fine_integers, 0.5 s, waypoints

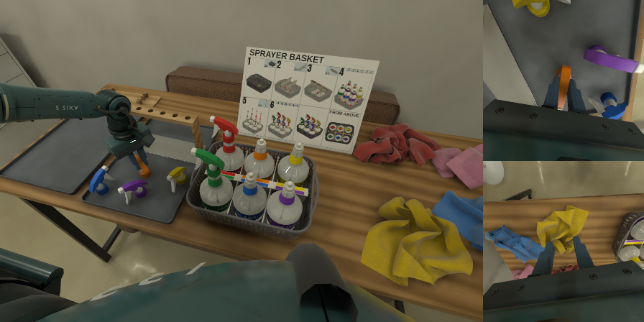R 331 -330 1055, 16 3 -99, -19 98 0, 34. L 470 436 857, -1 1 -100, -89 46 1, 15. Base. Head 15 48. Camera 105 20 1378, 65 17 -74, 26 -97 0
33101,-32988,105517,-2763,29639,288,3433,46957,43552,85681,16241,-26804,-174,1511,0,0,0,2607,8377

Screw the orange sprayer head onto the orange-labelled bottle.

33101,-32985,105515,-2763,29641,289,3433,47008,43511,87770,16421,-26692,-182,31,5,18,0,2609,8377
